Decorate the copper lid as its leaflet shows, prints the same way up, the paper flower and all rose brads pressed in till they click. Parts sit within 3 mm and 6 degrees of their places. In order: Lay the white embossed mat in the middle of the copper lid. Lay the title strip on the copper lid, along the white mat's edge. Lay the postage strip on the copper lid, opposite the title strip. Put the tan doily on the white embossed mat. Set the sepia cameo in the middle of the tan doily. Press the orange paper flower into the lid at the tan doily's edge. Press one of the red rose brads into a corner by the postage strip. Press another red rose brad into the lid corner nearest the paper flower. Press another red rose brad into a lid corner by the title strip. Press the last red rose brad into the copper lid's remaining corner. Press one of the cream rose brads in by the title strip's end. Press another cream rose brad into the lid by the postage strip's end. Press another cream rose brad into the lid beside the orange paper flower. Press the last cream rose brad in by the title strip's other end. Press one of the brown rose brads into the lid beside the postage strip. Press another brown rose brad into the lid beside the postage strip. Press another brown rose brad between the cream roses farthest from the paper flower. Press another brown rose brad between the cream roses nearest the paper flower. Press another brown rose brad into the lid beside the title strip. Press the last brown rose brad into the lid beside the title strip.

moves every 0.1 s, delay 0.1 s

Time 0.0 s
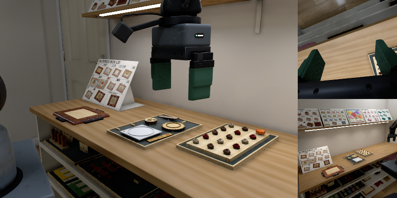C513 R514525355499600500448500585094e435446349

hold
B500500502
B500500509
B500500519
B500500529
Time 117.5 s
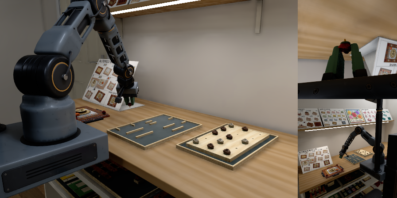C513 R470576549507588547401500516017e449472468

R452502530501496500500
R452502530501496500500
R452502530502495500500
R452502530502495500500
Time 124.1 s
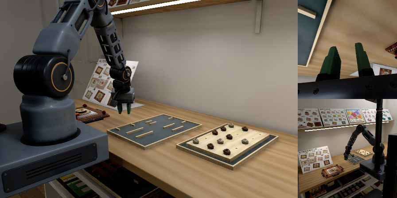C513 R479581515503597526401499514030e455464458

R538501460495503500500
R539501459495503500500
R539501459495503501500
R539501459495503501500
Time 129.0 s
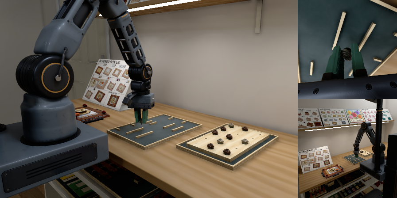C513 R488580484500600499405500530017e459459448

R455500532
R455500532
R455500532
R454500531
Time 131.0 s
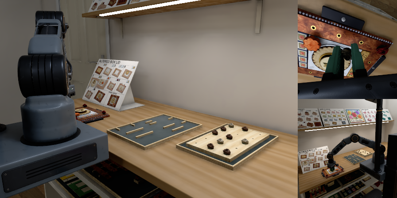C513 R392582548501600499405501530017e412490479

R493510505
hold
hold
hold
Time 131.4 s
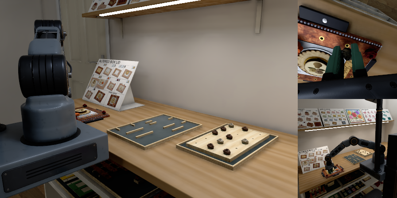C513 R389585550500600499405501530017e411493480

hold
R500504501
R500507501
R501508500
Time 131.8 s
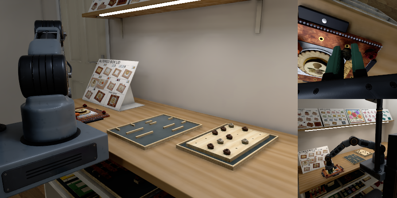C513 R389587550500600499405501530017e411494481

R501506500
R500507500
R500509500
R500507500
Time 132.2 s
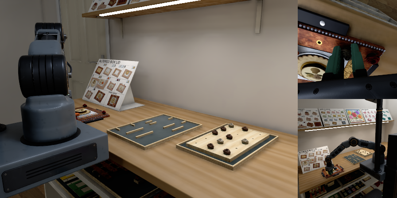C513 R389590550500600499405501530017e411496481

hold
hold
R500504500500500500490
hold
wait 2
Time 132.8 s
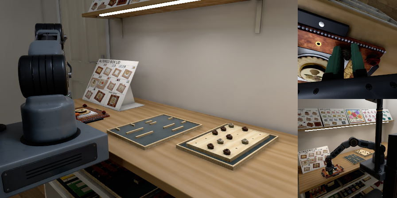C513 R389590550500600500405500530016e411496481

R500503499500500500492
hold
hold
hold
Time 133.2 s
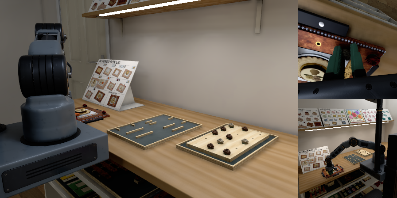C513 R389590550500600500405500530015e411495481

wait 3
R500508500
R500511500
R500512500
R500511500
hold
hold
R500506500
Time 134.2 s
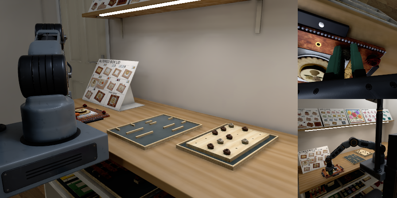C513 R389590550500600500405500530015e411496482

R500502500499500500515
R500501500
hold
hold
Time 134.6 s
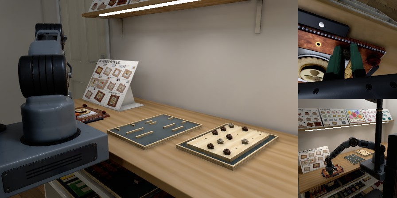C513 R389591550500600499405500530021e411496481

hold
hold
R500498500
R500490500
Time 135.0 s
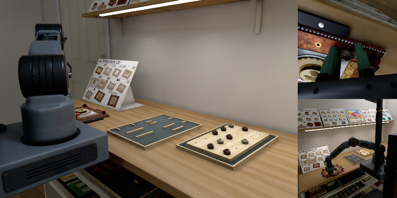C513 R389590550500600499405500530030e411496481

R502482499
R512481492
R525486485
R537492478
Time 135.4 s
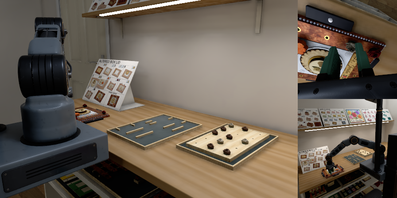C513 R395583547500600499405500530030e414487479

R543497474
R546500472
R547500472
R547500471
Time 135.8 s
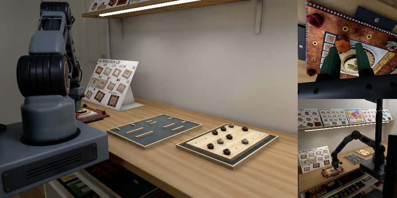C513 R417583534500600499405500530030e424476473

R547500471
R547500471
R547500472
R547500472
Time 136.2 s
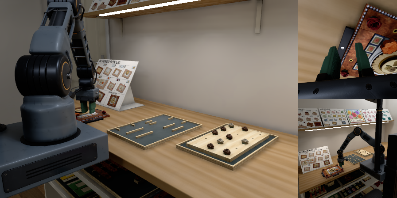C513 R434583523499600499405500530030e434469468

R547500472
R547500472
R546500472500500499500
R547500472
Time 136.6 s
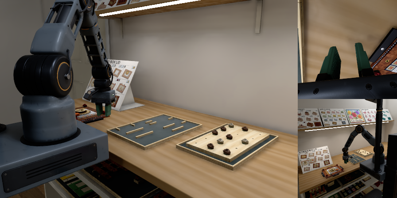C513 R454582511499600499405500530030e444464462

R547500472
R547500472
R547500472
R547500472
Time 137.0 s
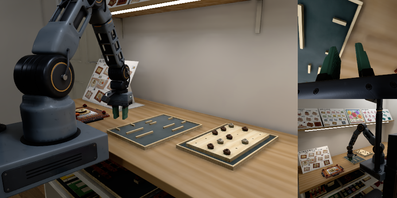C513 R477582498499600500405499530030e454463456

R548500472
R548500472
R548500472
R547500472
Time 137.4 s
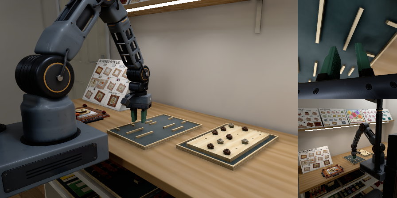C513 R495582488499600500405499530030e464463450

R547500472
R548500473
R548500472
R548500472
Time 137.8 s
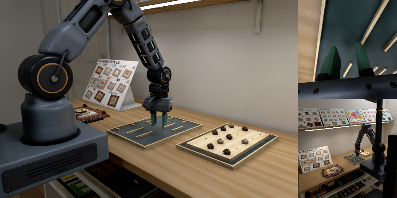C513 R515582476499600500405499530030e474465444

R548500472
R548500472
R548500472
R548500472
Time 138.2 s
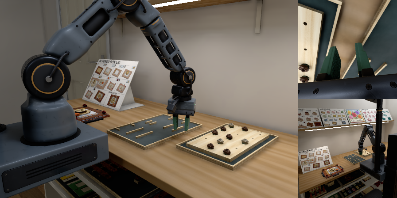C513 R538582462499600500405499530030e484470437

R547500472
R546500473
R543500475
R535500479
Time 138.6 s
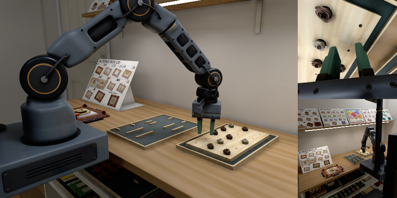C513 R555583452499600500405499530030e494479431

R526500485
R514500492
hold
hold
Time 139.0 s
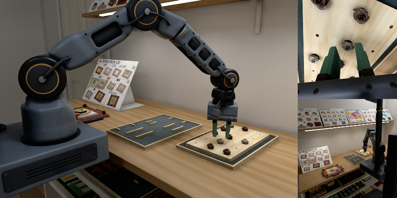C513 R562583448499600500405499530030e497482429

hold
hold
hold
R500508500
R500516500
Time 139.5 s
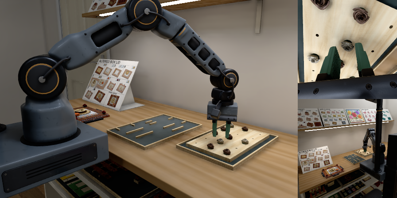C513 R562584448499600500405499530030e497483429

R501517500
R500511500
R500505500
hold
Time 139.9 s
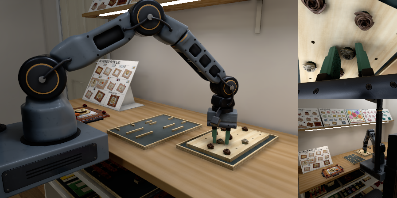C513 R562589448499600500405499530030e499486430

hold
R500500500500500500484
hold
hold
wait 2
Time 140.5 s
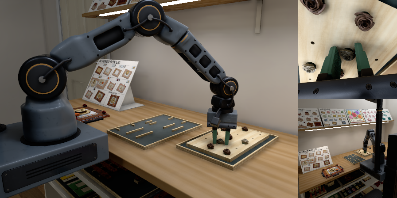C513 R562589448499600500405499530021e499486430

hold
R500498500
R500488500
R498479502
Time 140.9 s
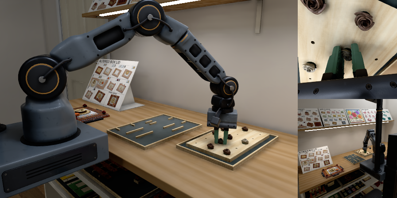C513 R563587448499600500405499530017e498485430

R489479509500500500496
R479486519
R469493528
R462497533
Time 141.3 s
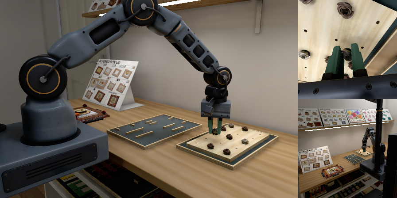C513 R554581456500600500405500530017e492477433

R460499535
R459500536
R459500536
R459500535
